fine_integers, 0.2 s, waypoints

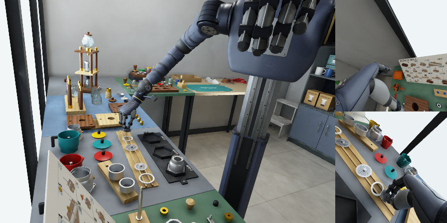R 148 -548 58, 0 0 -100, 95 -31 0, 1, tips 15 40 124, 24 61 126, 7 50 124, -10 40 61, -21 39 55. L 630 39 536, 0 0 -100, -100 0 0, 96, tips 15 12 123, 21 -106 124, 4 -106 125, -13 -107 122, -28 -104 102. Base. Camera 949 86 538, -83 -43 -35, -50 86 11
14757,-54777,5808,-25464,-18389,-25,89,1473,3999,12417,2382,6128,12601,680,5048,12431,-984,4025,6087,-2081,3909,5525,62968,3895,53644,22220,-22202,-24,9600,1510,1199,12309,2107,-10567,12423,401,-10621,12529,-1251,-10688,12155,-2812,-10439,10221,0,0,0

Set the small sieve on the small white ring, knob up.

16209,-50180,7096,-24550,-19589,-25,0,1573,4600,12217,2287,5646,12471,580,4948,12331,-988,4132,5958,-2073,4007,5377,63015,3938,53619,22219,-22198,-20,9600,1510,1198,12309,2107,-10567,12423,401,-10621,12529,-1251,-10688,12155,-2812,-10439,10221,3,-1,0
